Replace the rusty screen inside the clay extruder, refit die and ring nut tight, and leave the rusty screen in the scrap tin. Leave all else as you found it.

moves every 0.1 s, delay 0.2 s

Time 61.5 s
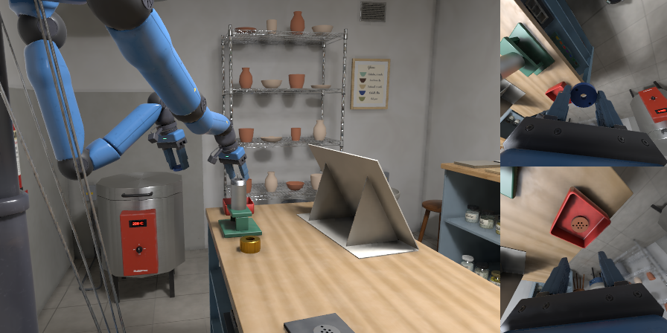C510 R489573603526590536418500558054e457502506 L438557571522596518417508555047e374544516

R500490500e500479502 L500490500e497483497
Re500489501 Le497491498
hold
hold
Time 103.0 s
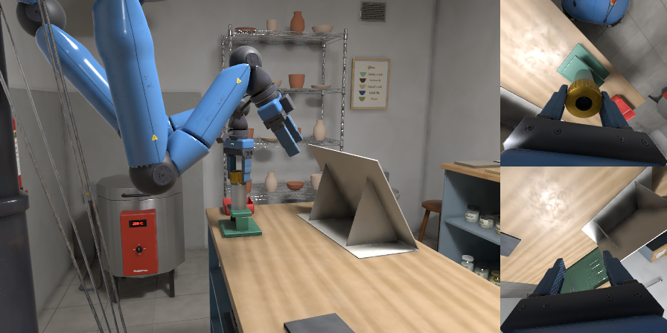C510 R527531477552584513520473594071e449538438 L490565546500600500447500585059e415521523

L499499500500552500500
L499499500499552500500
L499499501499551500500
L499499501500551500500
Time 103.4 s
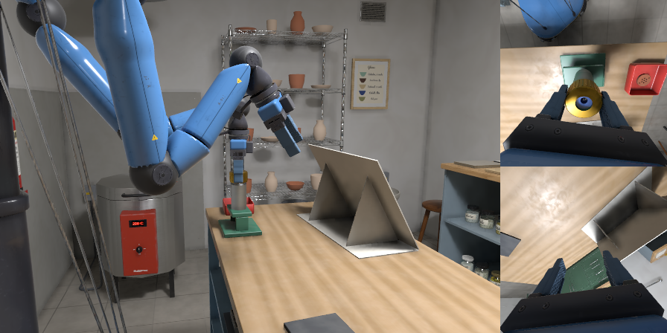C510 R527531477552584513520473594071e449538438 L490565546500600500523500597059e414521523

L499499501500552500500
L499499501500552500500
L500499501500551500500
L500499501500551500500
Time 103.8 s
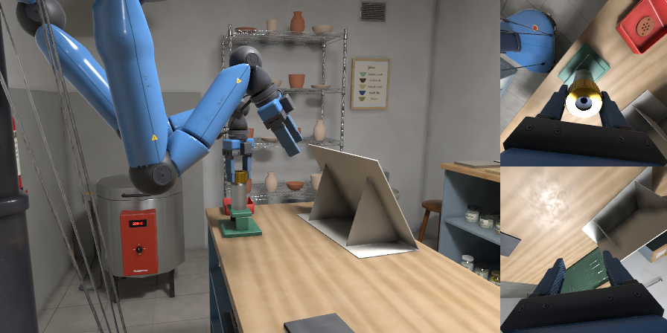C510 R527531477552584513520473594071e449538438 L490565546500600500585500553059e414521523

L500499502500551500500
L500499502500552500500
L500499502500552500500
L500499502500551500500
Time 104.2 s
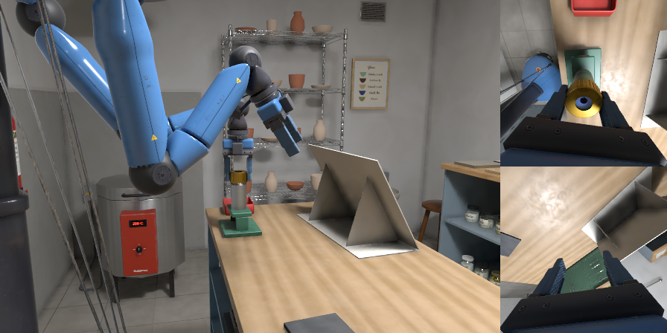C510 R527531477552584513520473594071e449538438 L489565546500600500598500478059e414521523

L501499501500547500510
L501499501500529500500
L501499501500507500500
L501499501500480500500
